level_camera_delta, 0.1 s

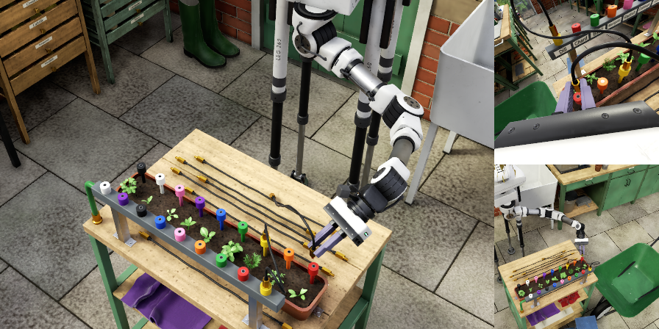R 148 1178 868, -75 49 -45, -51 1 86, 14. Base. Camera 2199, -1 72 70, 100 1 0

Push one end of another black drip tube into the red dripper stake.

R507514499500500499486
